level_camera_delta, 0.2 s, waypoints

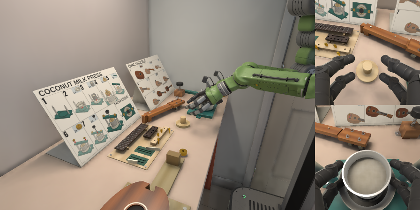R 262 360 934, -70 63 32, 41 0 91, 82, tips 18 -50 147, 18 48 147, -18 48 147, -18 -50 147. L 151 340 751, -77 61 20, 25 0 97, 45, tips 19 31 147, 18 -30 147, -18 -31 146, -18 31 146. Base. Camera 440, 0 40 92, 100 1 0

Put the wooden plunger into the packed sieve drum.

R502497499500500500507t500497500i500505500m500505500r500497500 L500500500500500500499i500499500m500499500r500501500 B500500500
